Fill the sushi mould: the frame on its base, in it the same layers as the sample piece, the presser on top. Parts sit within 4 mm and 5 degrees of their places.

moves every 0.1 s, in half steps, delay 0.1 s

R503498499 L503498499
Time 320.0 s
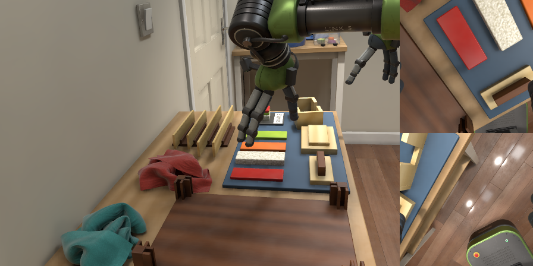C522 R611574505480597513591513539126t500425646i512574647m488574647e698529443 L528573429493599514578497562126t500575645i512426647m488426647e593506368

B502499500
B508497500
B516494500
B524492500
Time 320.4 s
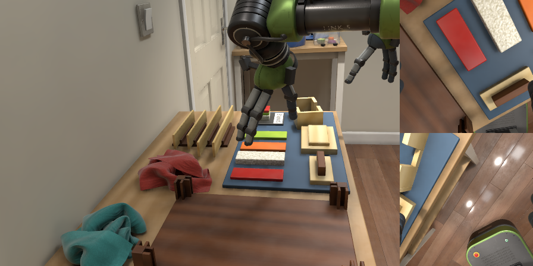C522 R611573506480597513591513539126t500425646i512574647m488574647e698529444 L527572430492599514578497562126t500575645i512426647m488426647e592506369

B531489500
B538487500
B543485499
B547484499
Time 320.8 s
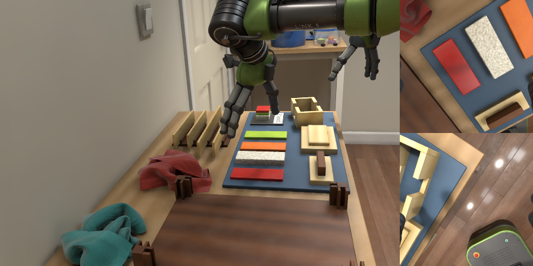C522 R602574520480597513591513539126t500425646i512574647m488574647e690529455 L518573444493599514578497562126t500575645i512426647m488426647e584505380

B549482500
B551482500
B551482500
B550482499
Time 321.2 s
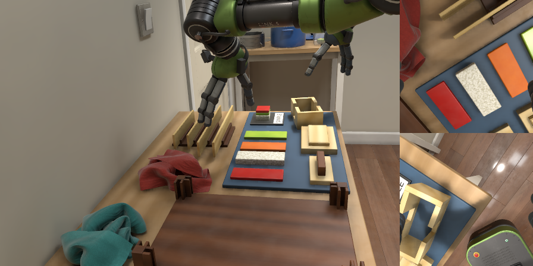C522 R592574537480597513591513539126t500425646i512574647m488574647e679529474 L508573461493599514579497562126t500575645i512426647m488426647e573506399

B548483500
B545484500
B540486500
B533488499
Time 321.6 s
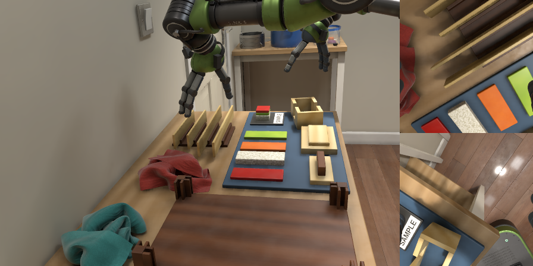C522 R579574558480597513591513539126t500425646i512574647m488574647e667529492 L495573482493599514579497562126t500575645i512426647m488426647e562506418

B526491499
B519493500
B512496500
hold
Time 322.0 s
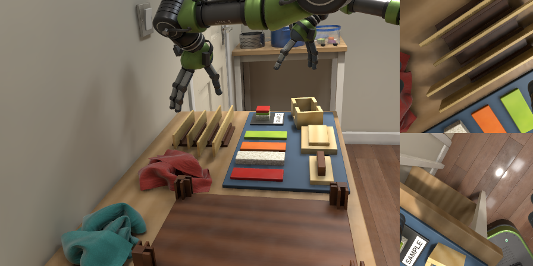C522 R574574567480597513591513539126t500425646i512574647m488574647e661529503 L490573492493599514579497562126t500575645i512426647m488426647e555506428

hold
hold
hold
hold
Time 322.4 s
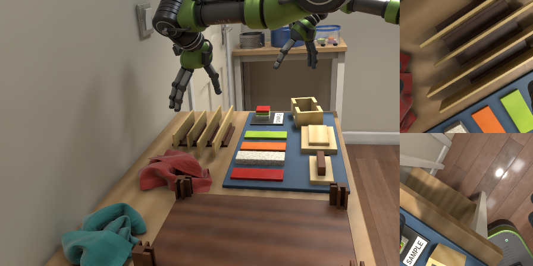C522 R574573567480597513591513539126t500425646i512574647m488574647e661529504 L490572492493599514579497562126t500575645i512426647m488426647e554506429

hold
hold
hold
hold
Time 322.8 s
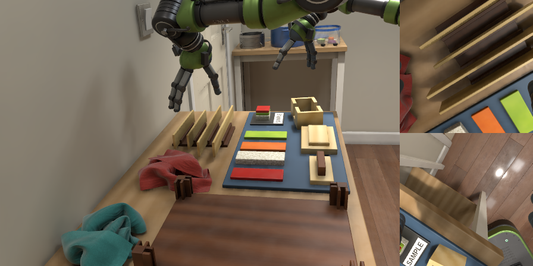C522 R573574568480597513591513539126t500425646i512574647m488574647e660529504 L489573492493599514579497562126t500575645i512426647m488426647e554506430

L514498501502504501500t500498500i500502500m500502500
L527502509504508501500t500490500i500510500m500510500
L548506519507514505500t500488500i500512500m500512500
L570510530512520507500t500489500i500511500m500511500
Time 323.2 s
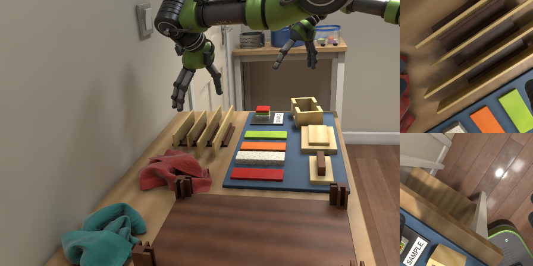C522 R573574567480597513591513539126t500425646i512574647m488574647e660529504 L492573493493599515580497560120t500569646i512432647m488432647e555507430

L595514538516528509500t500489500i500510500m500510500
L610516542520532510500t500494501i500505501m500505501
L622516545519534512500t500498500i500502500m500502500
L624514545521534513500t500496500i500503500m500503500
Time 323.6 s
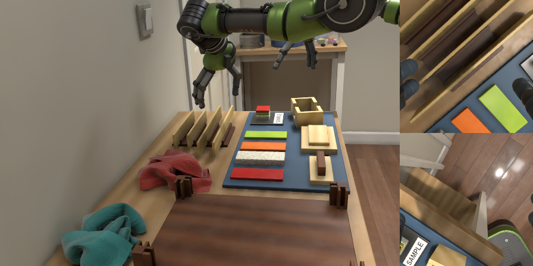C522 R573574568480597513591513539126t500425646i512574647m488574647e660529504 L506575499491596525588496546098t500558646i512443647m488443647e565515428

L626514546521536513500t500484500i500512500m500512500
L625516544523536513500t500499500i500500499m500500499
L625516544523534513500t500489500i500509500m500509500
L625516544523534513500t500507499i500496499m500496499
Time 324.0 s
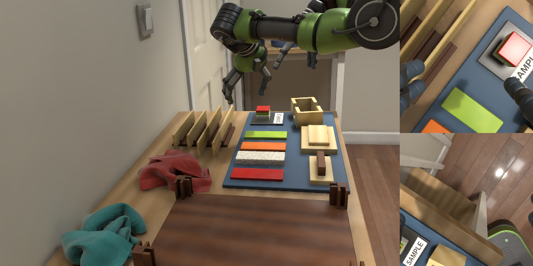C522 R573574568480597513591513539126t500425646i512574647m488574647e660529504 L527578507490592538596499528085t500551646i512448647m488448647e579523424

L625514542523534513500
L625514542524534516500
L625514542524534516500i500497500m500497500
L624514541524532516500
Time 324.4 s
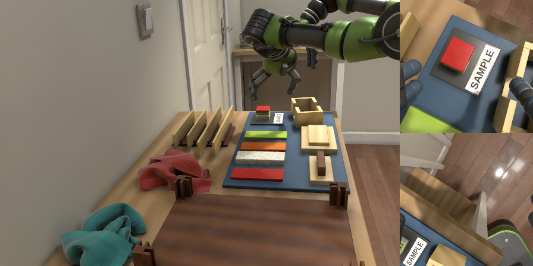C522 R573574568480597513591513539126t500425646i512574647m488574647e660529504 L547580515490585551599506509092t500555646i512446646m488446646e590528420

L614514537521530513500
L600512531519526512500
L577508522516520509500
L554504515512514507500
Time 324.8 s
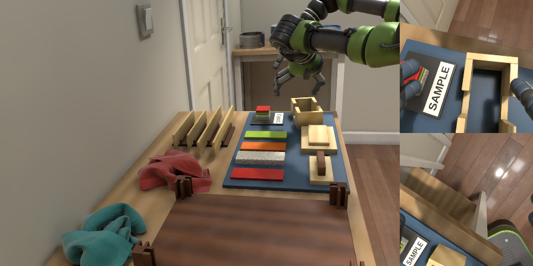C522 R573574568480597513591513539126t500425646i512574647m488574647e660529504 L565583522493578562599513494094t500556645i512445647m488445647e598531416

L532502506
hold
hold
L501500498500502500500
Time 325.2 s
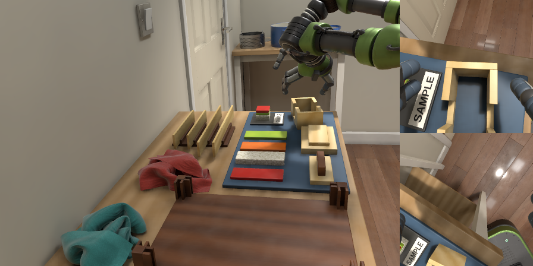C522 R573574568480597513591513539126t500425646i512574647m488574647e660529504 L570583523494576565598516490094t500556645i512445647m488445647e601531415

hold
R501498498
L501498498
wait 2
L501496496
hold
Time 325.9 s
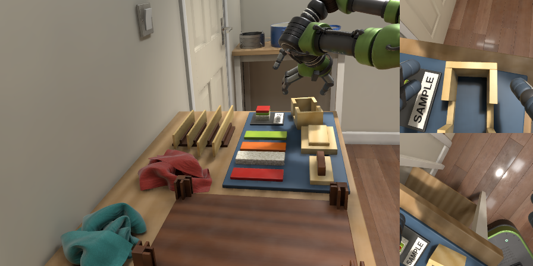C522 R573574568480597513591513539126t500425646i512574647m488574647e660529504 L570583523495576565598516489094t500556645i512445647m488445647e601531415

hold
hold
L503506499t500496500i500504500m500504500
L503516499t500495500i500505500m500505500
L504532500i500505500m500505500
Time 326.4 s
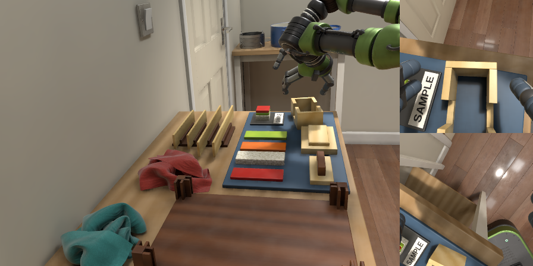C522 R573574568480597513591513539126t500425646i512574647m488574647e660529504 L570583523495576565598516489091t500554645i512446647m488446647e601531415

L503546499t500493500i500505500m500505500
L502556501t500499500i500501500m500501500
L500558500i500501500m500501500
L501548498500498500500
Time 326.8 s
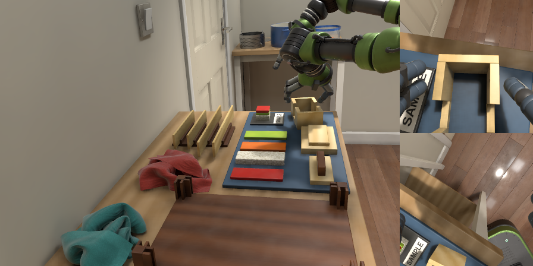C522 R573574568480597513591513539126t500425646i512574647m488574647e660529504 L571591524495576565598516489081t500549645i512451646m488451646e600531416

L501534496
L501518496
L501508498500500500500
L501502498
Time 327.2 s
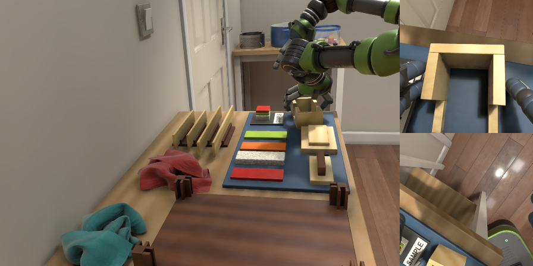C522 R573574568480597513591513539126t500425646i512574647m488574647e660529504 L571597523495576565598516490083t500550645i512451646m488451646e600531417

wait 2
Lt500496500i500504500m500504500
Lt500494500i500505500m500505500
Lt500495500i500504500m500504500
Li500503500m500503500
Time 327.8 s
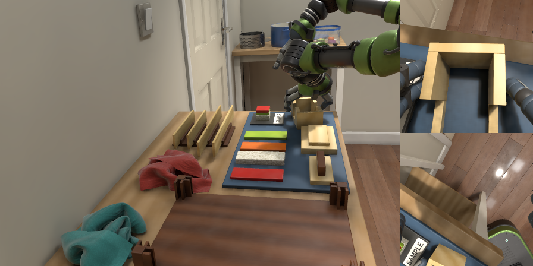C522 R573574568480597513591513539126t500425646i512574647m488574647e660529504 L571597523495576565598516490077t500548645i512453646m488453646e600531417

Lt500495500i500505500m500505500
Lt500495500i500505500m500505500
Lt500495500i500501500m500505500
Li500504500m500503500
Lt500489499i500509500m500507500
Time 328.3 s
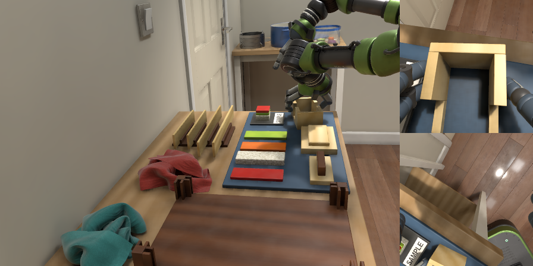C522 R573574568480597513591513539126t500425646i512574647m488574647e660529504 L571597523495576565598516490068t500542645i512457647m488459647e600531417

Lt500483498i500514499m500512499
Li500514499m500513499
L501492498t500482497i500516498m500514498
L501484498
L501462498
L502444494
L502432479500502500500
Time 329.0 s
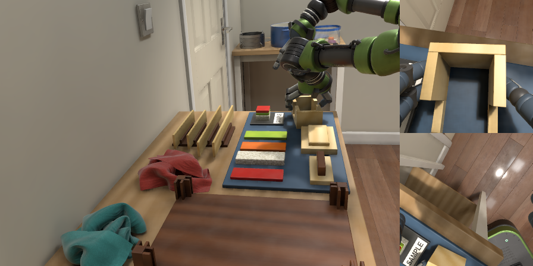C522 R573574568480597513591513539126t500425646i512574647m488574647e660529504 L571595524495576565598516490066t500542645i512457646m488459647e600531416

L499434459500504500500
L497452426500508500500
L496474397500512500500
L494496375500514500500
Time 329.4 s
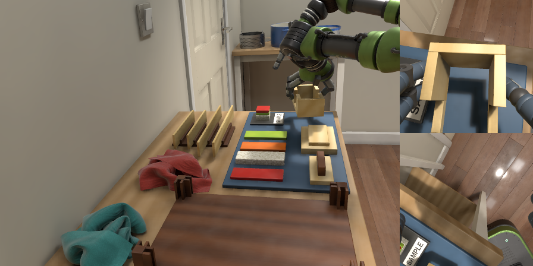C522 R573574568480597513591513539126t500425646i512574647m488574647e660529504 L570585518496576565598516488066t500542645i512457646m488459646e602532411

L493508366500514500500
L495516367500514500500
L496518376500514500500
L498516398500512500500
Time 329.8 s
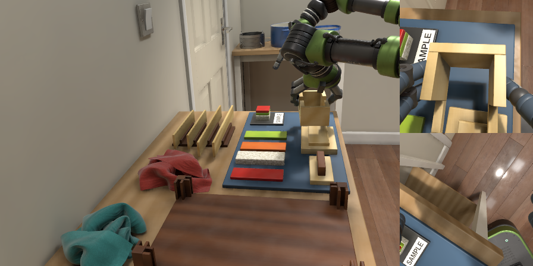C522 R573574568480597513591513539126t500425646i512574647m488574647e660529504 L569585497501576565597516480066t500542645i512457646m488459646e609534400

L497512426
L498508456
L500502478500502500500
L501500492
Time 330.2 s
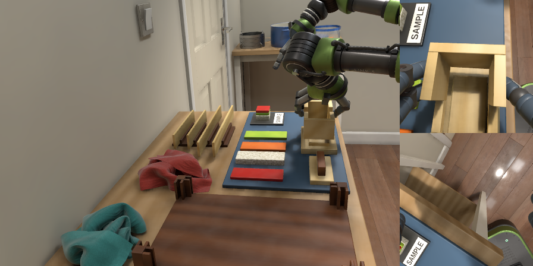C522 R573574568480597513591513539126t500425646i512574647m488574647e660529505 L569587484505575566596516475066t500542645i512457646m488459646e614534394

hold
hold
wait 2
L501500498497498501500
L500502500496498500500
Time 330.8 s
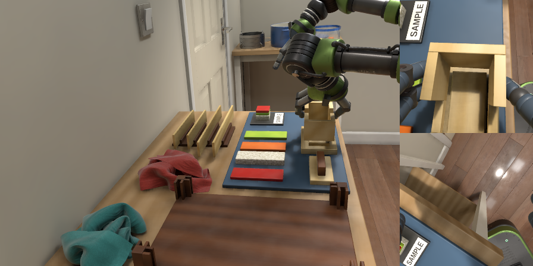C522 R573574568480597513591513539126t500425646i512574647m488574647e660529505 L569588483505575565596515475066t500542645i512457646m488459646e614534394

L500506500496498500500
L502510501494498500500
L502516501496498500500
L503520499
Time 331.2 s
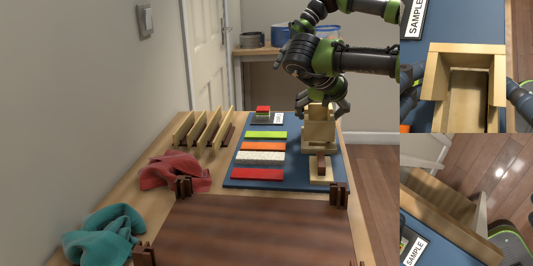C522 R573574568480597513591513539126t500425646i512574647m488574647e660529505 L569589483504577563596515476066t500542645i512457646m488459646e614534395

L501520498
L501518498
L501512498
L501508498
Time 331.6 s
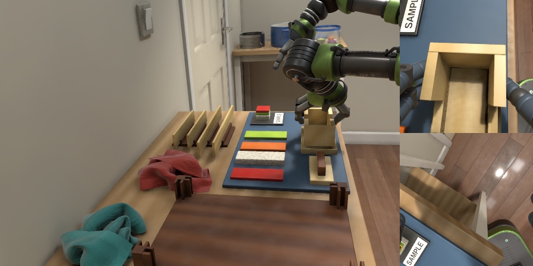C522 R573574568480597513591513539126t500425646i512574647m488574647e660529505 L569592483504578563596515476066t500542645i512457646m488459646e613534395

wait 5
L503502499
hold
hold
Lt500487498i500512499m500510499
Lt500496500i500504500m500504500
Lt500501500i500499500m500499500
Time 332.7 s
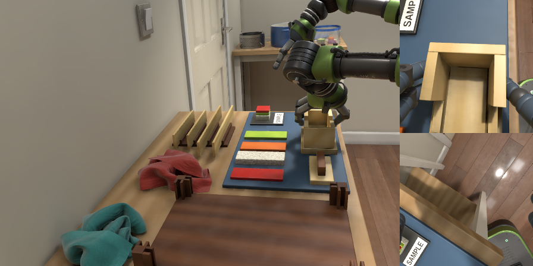C522 R573574568480597513591513539126t500425646i512574647m488574647e660529505 L569593483504578563596515476066t500541645i512457646m488459646e613534395

Lt500502500i500498500m500498500
Lt500503500i500497500m500497500
Lt500504500i500496500m500496500
Lt500510500i500491500m500491500
Lt500508500i500494500
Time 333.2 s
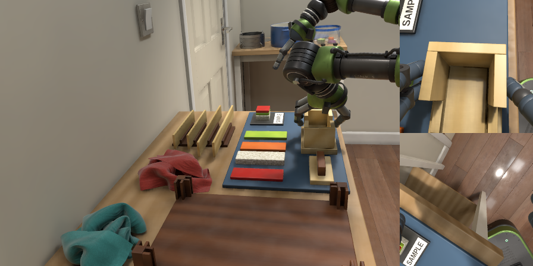C522 R573574568480597513591513539126t500425646i512574647m488574647e660529505 L569593483504578563596515476075t500546645i512453646m488455647e613534395

hold
Lm500498500
L501496498
L501488498
L501476498
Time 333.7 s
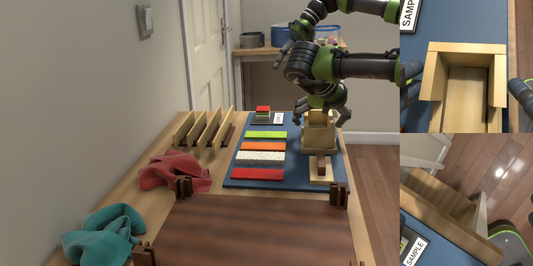C522 R573574568480597513591513539126t500425646i512574647m488574647e660529505 L569593483504578563596515476087t500553645i512448646m488448647e613534395

L501456498
L501436498
L499422497499502502500
L497420497499504504500
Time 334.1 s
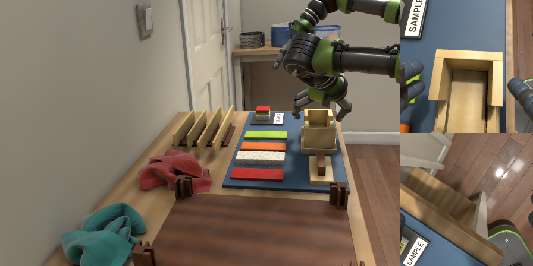C522 R573574568480597513591513539126t500425646i512574647m488574647e660529505 L569587483504578563596515476088t500553645i512448646m488448647e614534395

L490434492502508512500
L480452485504512521500
L470472479507518531500
L463486474505526541500
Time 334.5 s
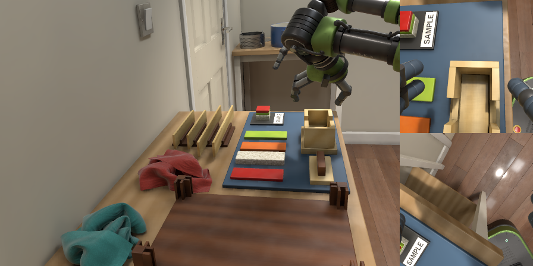C522 R573574568480597513591513539126t500425646i512574647m488574647e660529505 L567576482502578563594520473088t500553645i512448646m488448647e614534394

L457496472503534546500
L455498471499540551500
L455500471494544553500
L455498471488550556500
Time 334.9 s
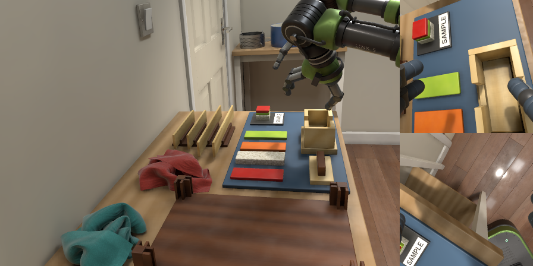C522 R573574568480597513591513539126t500425646i512574647m488574647e660529505 L560575478494576565580542458088t500553645i512448646m488448647e615534394

L455498473481556557500
L455498473476562555500
L455498473468566552500
L455502473464568548500
